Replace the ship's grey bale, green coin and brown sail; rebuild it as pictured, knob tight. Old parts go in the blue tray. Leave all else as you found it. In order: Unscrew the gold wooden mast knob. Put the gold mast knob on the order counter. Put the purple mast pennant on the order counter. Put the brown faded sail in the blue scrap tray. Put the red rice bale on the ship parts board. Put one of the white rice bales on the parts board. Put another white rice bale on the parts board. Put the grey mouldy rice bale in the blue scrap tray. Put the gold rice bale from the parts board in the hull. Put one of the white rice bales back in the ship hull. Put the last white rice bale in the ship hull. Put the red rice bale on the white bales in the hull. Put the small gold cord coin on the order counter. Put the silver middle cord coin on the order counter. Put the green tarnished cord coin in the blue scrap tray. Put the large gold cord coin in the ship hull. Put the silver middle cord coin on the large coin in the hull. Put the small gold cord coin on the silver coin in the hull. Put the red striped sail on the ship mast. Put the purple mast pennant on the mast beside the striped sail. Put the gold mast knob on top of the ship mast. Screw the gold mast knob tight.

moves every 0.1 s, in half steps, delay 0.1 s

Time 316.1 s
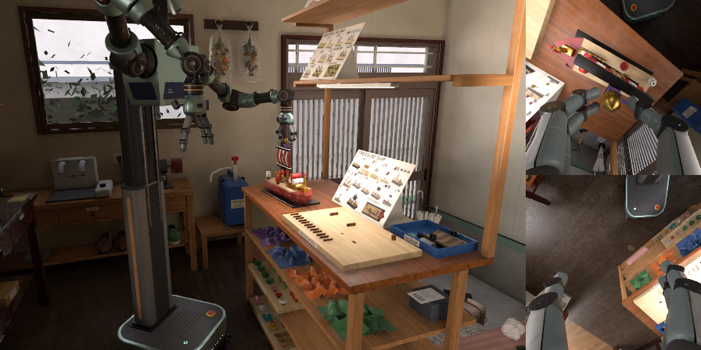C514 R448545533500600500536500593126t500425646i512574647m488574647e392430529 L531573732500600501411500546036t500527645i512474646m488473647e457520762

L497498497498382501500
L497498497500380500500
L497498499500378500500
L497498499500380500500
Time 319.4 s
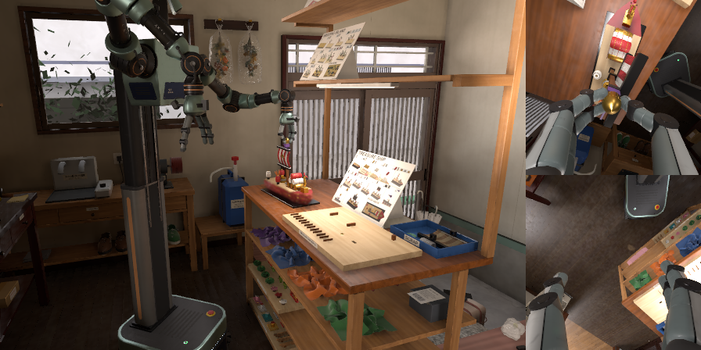C514 R448545533500600500536500593126t500425646i512574647m488574647e392430529 L531573732500600501412500452015t500516645i512484646m488484646e458521761

L499496504500616500500
L499496504500616500500
L499498504500616500500
L499498503500614500500
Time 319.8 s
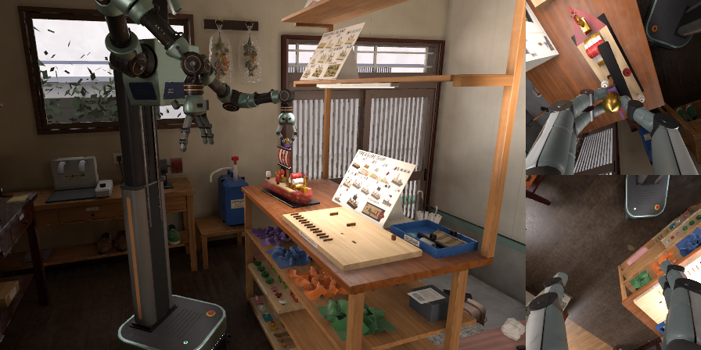C514 R448545533500600500536500593126t500425646i512574647m488574647e392430529 L532573733500600500405500533015t500516645i512484646m488484646e458520762

L501496502500618500500
L501498502500616500500
L501498504500618500500
L501498502500616500500
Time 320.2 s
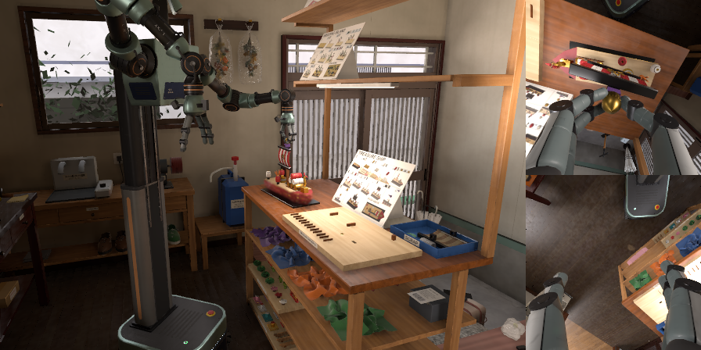C514 R448545533500600500536500593126t500425646i512574647m488574647e392430529 L533573733500600500462500592015t500516645i512484646m488484646e458521762

L503498501500610500500
L501498502500594500500
L499498503500566500500
L498496501499530498500
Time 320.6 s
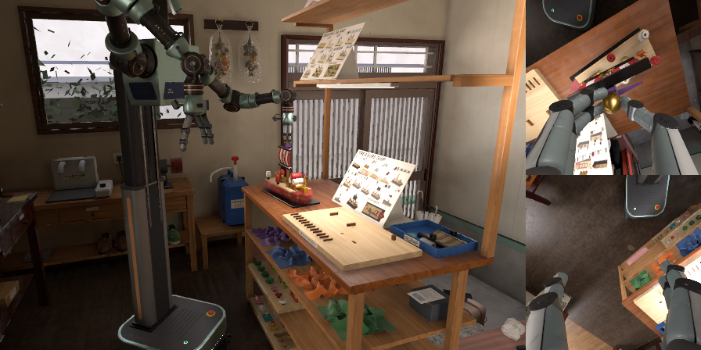C514 R448545533500600500536500593126t500425646i512574647m488574647e392430529 L533573733500600499528501596015t500516645i512484646m488484646e459521761

hold
hold
L498498501502528499500
L498498501502556499500
